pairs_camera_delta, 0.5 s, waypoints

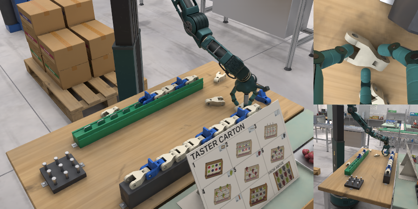R 399 2 1473, 8 79 60, -91 30 -28, 46, tips 0 -31 152, 27 16 152, -27 16 152. Base. Camera 921, -4 -80 -59

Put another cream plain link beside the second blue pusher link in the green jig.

position x=+0 y=+0 z=+0 grip=-15 thumb thumb_x=+0 thumb_y=+9 thumb_z=+0 index index_x=-7 index_y=-5 index_z=+0 middle middle_x=+7 middle_y=-4 middle_z=+0 | base forward=+0 left=+0 turn_left=+0.0
